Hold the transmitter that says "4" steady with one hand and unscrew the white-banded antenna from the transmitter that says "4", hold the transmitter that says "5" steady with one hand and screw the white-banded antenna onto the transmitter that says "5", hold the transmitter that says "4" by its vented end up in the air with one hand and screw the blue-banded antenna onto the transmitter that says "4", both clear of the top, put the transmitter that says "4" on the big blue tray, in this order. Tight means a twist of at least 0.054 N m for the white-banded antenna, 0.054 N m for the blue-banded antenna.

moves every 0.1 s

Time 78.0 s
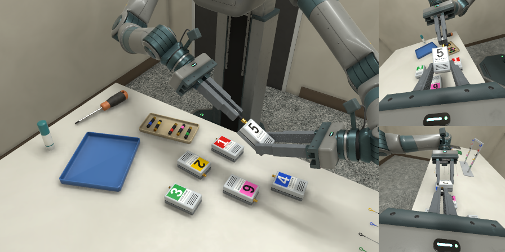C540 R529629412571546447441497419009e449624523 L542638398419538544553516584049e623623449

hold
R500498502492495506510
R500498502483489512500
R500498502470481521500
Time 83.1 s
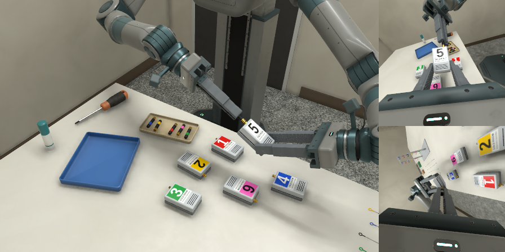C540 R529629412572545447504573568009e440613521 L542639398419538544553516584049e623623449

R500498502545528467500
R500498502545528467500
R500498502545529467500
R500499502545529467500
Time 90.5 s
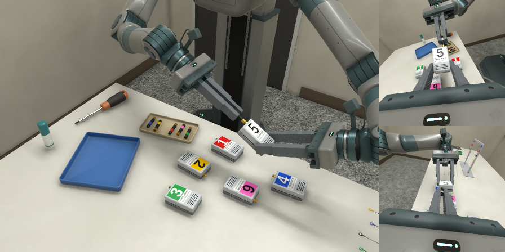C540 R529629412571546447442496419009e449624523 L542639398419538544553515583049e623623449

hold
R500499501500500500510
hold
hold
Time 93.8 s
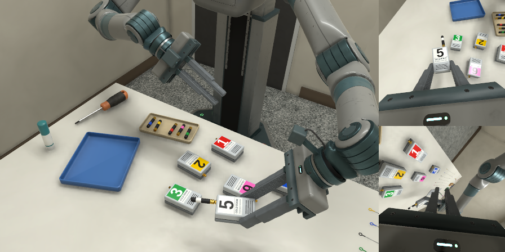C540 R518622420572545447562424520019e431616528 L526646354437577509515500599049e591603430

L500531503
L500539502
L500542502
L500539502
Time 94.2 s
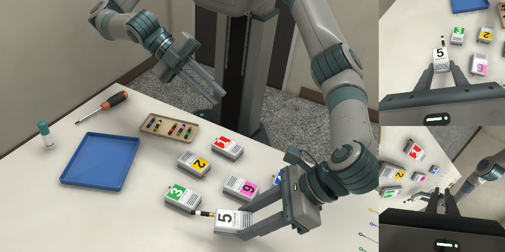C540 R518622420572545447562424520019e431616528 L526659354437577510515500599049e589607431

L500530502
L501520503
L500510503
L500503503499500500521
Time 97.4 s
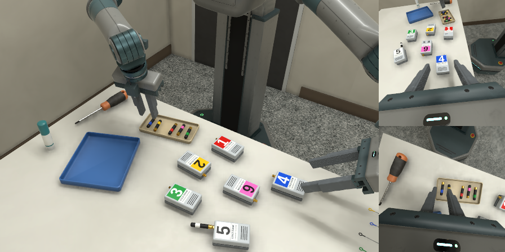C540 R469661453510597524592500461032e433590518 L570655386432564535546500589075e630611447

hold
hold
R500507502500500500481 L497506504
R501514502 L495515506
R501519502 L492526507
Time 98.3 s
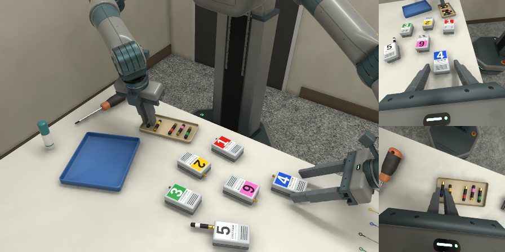C540 R469669453510597524592500461013e435595518 L566667388432564535546500589075e628616448

R500501501
hold
hold
L499498502500500500460
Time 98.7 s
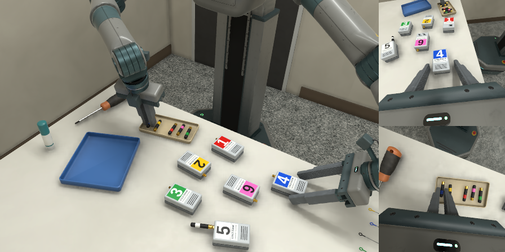C540 R469669453510597524592500461013e435595518 L566668388432564535546500589075e628617448

L499498502500500500460
R500499502 L499498502500500500460
L500498502499500500490
L500498502499500500490
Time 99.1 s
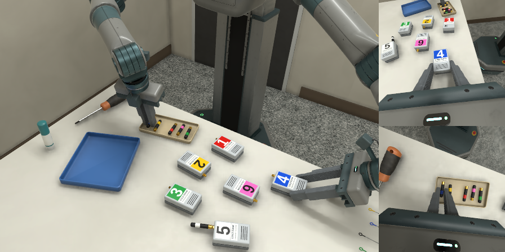C540 R469669453510597524592500461013e435595518 L566668388432564535546500589049e628617448

L500498501500500500490
hold
L500499501500500500500
hold
hold
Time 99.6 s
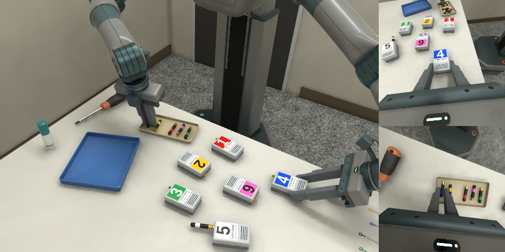C540 R469669453510597524592500461013e435595518 L566668388432564535546500589049e627617448

hold
hold
R500499501500500500487
hold
hold
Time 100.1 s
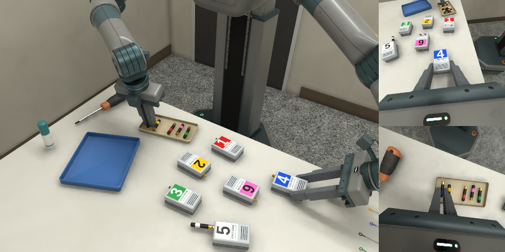C540 R469669453510597524592500461009e435595518 L566668388432564535546500589049e627617448

hold
L500493503
L500482503
L497468504
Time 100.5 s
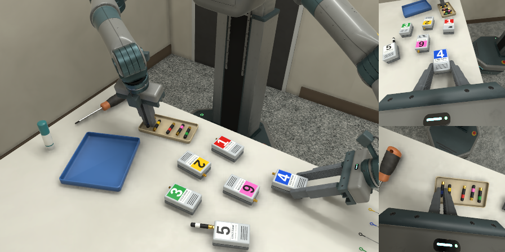C540 R469669453510597524592500461009e435595518 L566667388432565535546500589049e628616448

L491455506500500501500
L479454510
L464462514501501502500
L451473518502501503500
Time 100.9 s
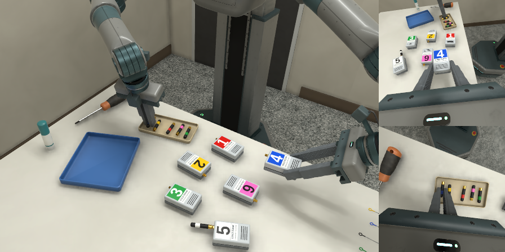C540 R469669453510597524592500461009e435595518 L559652390432564535546500589049e631612448

L444479519502501503500
L442481520502501503500
L442481520501501503500
R500493502 L442482520501501503500
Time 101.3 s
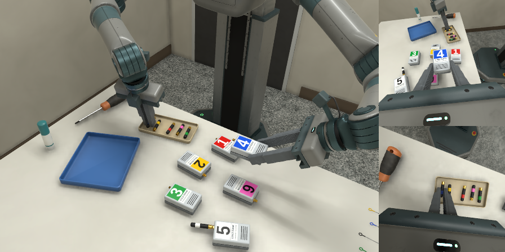C540 R469669453510597524592500461009e435595518 L536645398431561538548500588049e625616446

R500481504 L442482520501500503500
R498466503498503501500 L443482520502500503500
R495453501496508502500e486480504 L442481520502501504500
R487449498492518505500 L443481520
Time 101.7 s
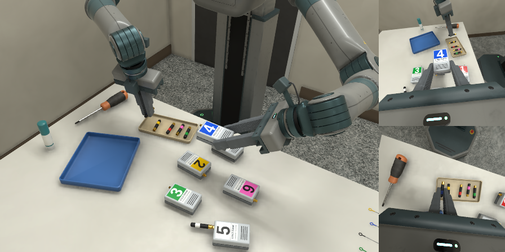C540 R468657453509598520590501456009e432590519 L516639405429558540549499587049e616620443

R478452495487531508500 L442482520501501503500
R471458492482540510500 L442482520501501503500
R468462491479545508500 L442482521501501503500
R467464490477546505500 L443482520501501503500
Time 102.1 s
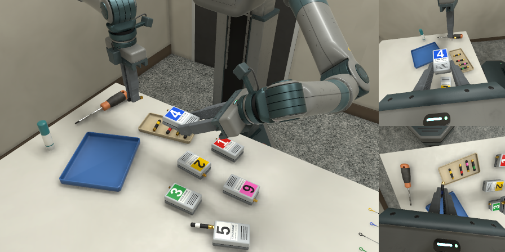C540 R457642450502600495559495419009e418581527 L495633411428556542550499587049e602623440

R467464490476546502500 L443482520501500503500
R467463490475546499500 L444482519501500503500
R467463490474545496500 L446483519501501503500
R469462490473543493500 L454485516
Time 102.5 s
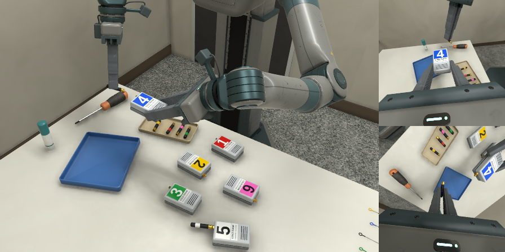C540 R446629446492593466507466406009e406578538 L475627418427553544551499586049e588624438

R471462490473541490500 L464488513
R483469488476534490500 L477492509500500502500
R502482484484523493500 L489495505
R517493483491513496500 L497498503500500501500
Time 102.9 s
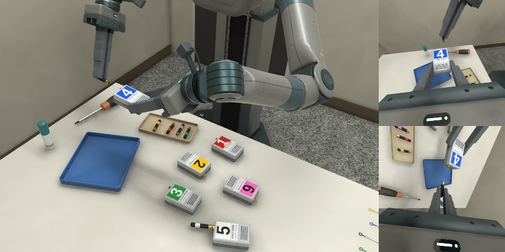C540 R441620441484583447468445423009e401580544 L467625421426551544551500586049e580624437

R523500484
R518501489
R510501496
hold
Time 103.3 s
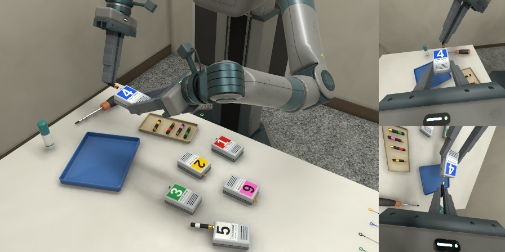C540 R447621437483582446466444425009e406581539 L467625421426551544551500586049e579624437

R500499502
L500498501
hold
hold
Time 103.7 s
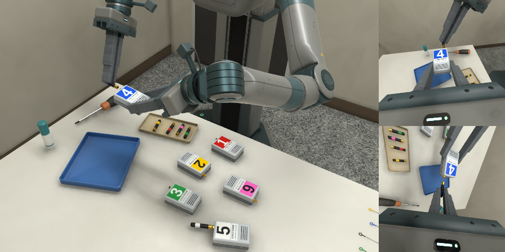C540 R447621437483582446466444425009e406581539 L467625420426551544551500586049e579624437

hold
R500499501 L500498501
hold
hold
L500499501
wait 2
R503500500
R505501498
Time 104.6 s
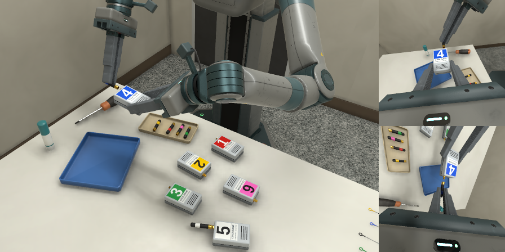C540 R447621436483582446466444425009e406581538 L467625420426551544551500586049e579624437

R506501498
R505500499
R504499500
R503499500
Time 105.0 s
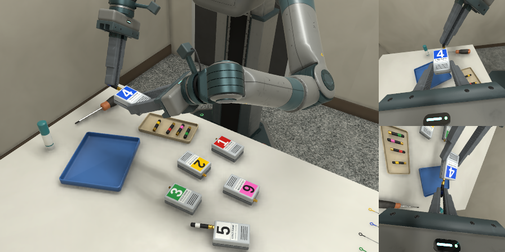C540 R449621435483582446466444425009e408581537 L467625420426552544551500586049e579624437

hold
R502499500
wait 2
R499498502
R497498503
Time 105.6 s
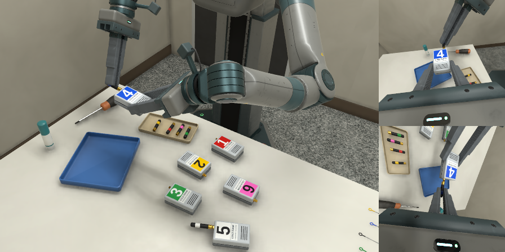C540 R449621435482582446466444425009e408581536 L467625420426552544551500586049e579624437

hold
R498499502
R501499500
R502499500
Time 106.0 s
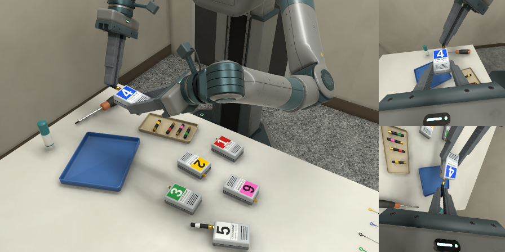C540 R448621435483582446466444425009e408581537 L467625420426551544551500586049e579624437

R503499500
R502499500
hold
hold
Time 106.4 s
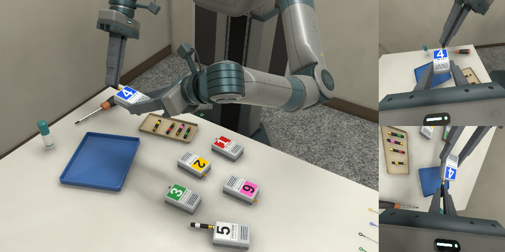C540 R449621435483582446466444425009e408581536 L467625420426552544551500586049e579624437

hold
R501499501503501498500
R500499502507502496500
R500499501512503493500
R500499501516503491500
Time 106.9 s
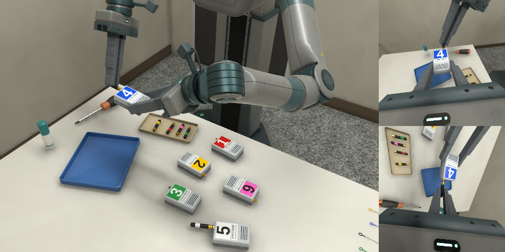C540 R449621435486587453462451421009e410580534 L467625420426552544551500586049e579624437

R500499501519504489500
R500499502519504489500
R500499502515503491500
R500499502511502493500
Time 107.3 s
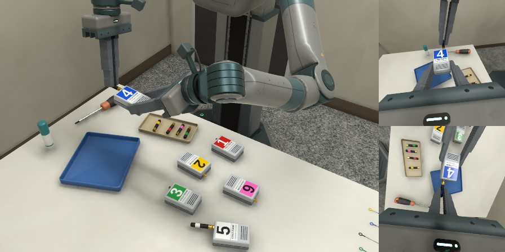C540 R449621435497597475454476414009e417576528 L467625420426552544551500586049e579624437

R499498503506502496500
R498498503
R498498503
R498499502500500500500
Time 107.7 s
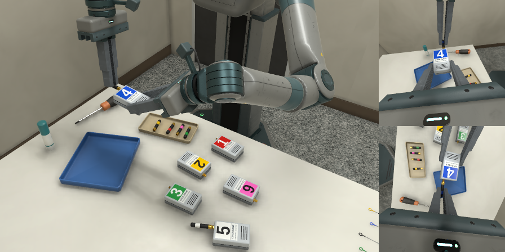C540 R449621435501598480452483414009e419575526 L467625420426552544551500586049e579624437

R498499502
hold
hold
R500499502
R501499501500500500510
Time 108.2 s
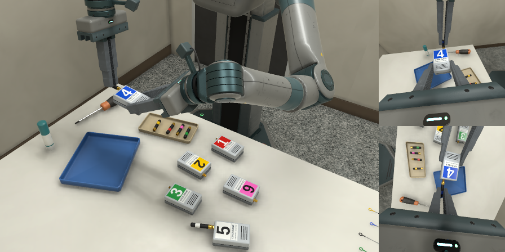C540 R449621435501598480452483414009e419575526 L466625420426552544551500586049e579624437

hold
hold
hold
R500499502499500500500
R501499501497500497500
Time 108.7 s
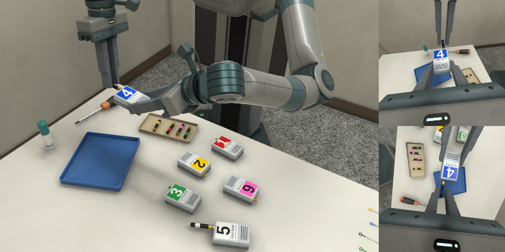C540 R449621435501598480452483414019e419575526 L467625420426551544551500586049e579624437

R501500501495499492500
R502501500492497486500
R501502500490496481500
R502502500488496478500
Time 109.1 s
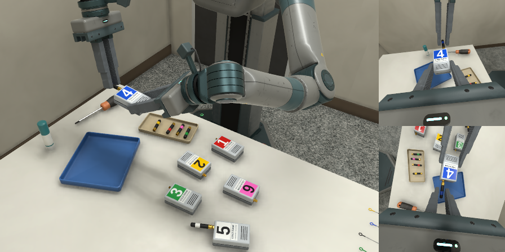C540 R450622434515595473452483414019e414581531 L467625420426551544551500586049e579624437

R503501500487496477500
R503501500487495476500
R503500500487495476500
R502500500487495476500
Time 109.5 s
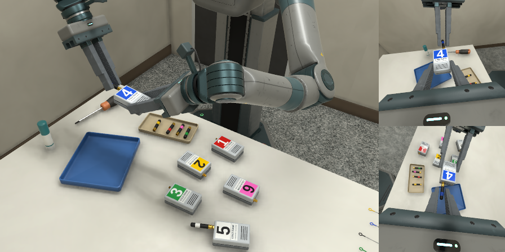C540 R451623434540583462452483414019e407595540 L467625420426551544551500586049e579624437

R502499500486496476500
R501499501486496476500
R501498501487496476500
R501498502487495476500
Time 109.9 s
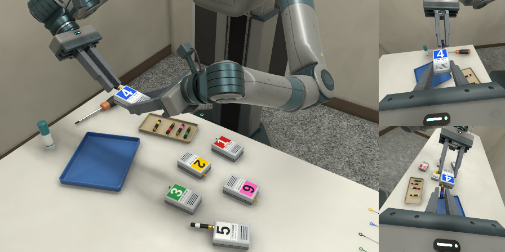C540 R451623433563561452452483414019e407610547 L467625420426551544551500586049e579624437

R501498502487495476500
R500497502487496477500
R500497502488496478500
R500497502490497482500
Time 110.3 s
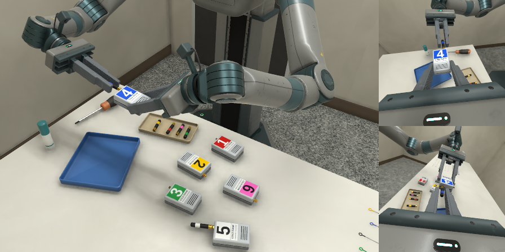C540 R451622434581529449452483414019e412623549 L467625420426552544551500586049e579624437

R500498502492498487500
R500498502495499493500
hold
R500498502
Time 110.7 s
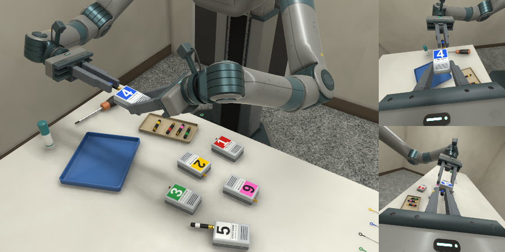C540 R451622434585515449452483414019e415627549 L467625420426551544551500586049e579624437

hold
hold
R500499502491498506500
R500499502479496512500
R500499502464493521500
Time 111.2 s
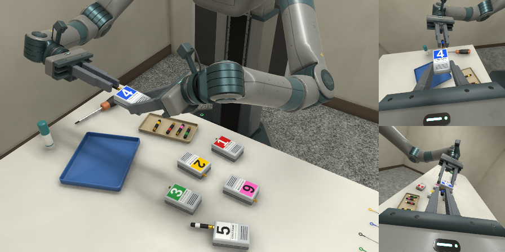C540 R451622434585515450454476415019e416627549 L467625420426551544551500586049e579624437

R500499501454492527500
R501498501447491531500
R501499502444490532500
R501499502444490533500e510505493
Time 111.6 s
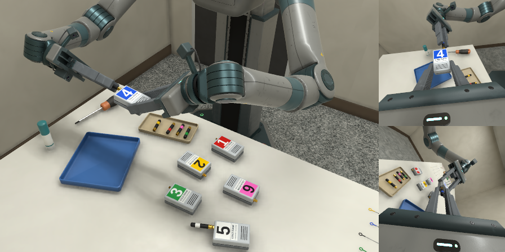C540 R451622434585515450484416448019e418629548 L467625420426551544551500586049e579624437

R500499502444490533500
R500498502444490533500
R500498502444490532500
R500499501444490532500
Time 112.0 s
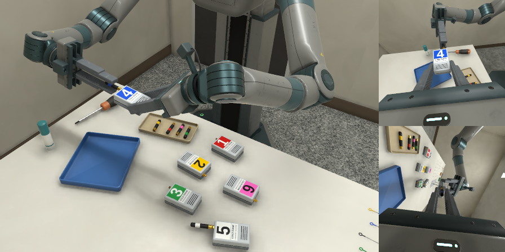C540 R451622434585515450526405515019e420631547 L467625420426551544551500586049e579624437

R500499501444490532500
R500499502444490533500
R500499502445490532500e508502494
R500499502453492527500
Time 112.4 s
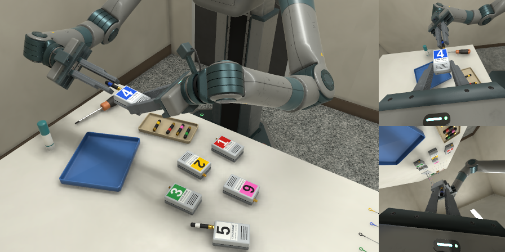C540 R451622434585515450550444567019e422632546 L467625420426551544551500586049e579624437

R501499501464493521500
R500499501479496512500
R500498502
R500498502
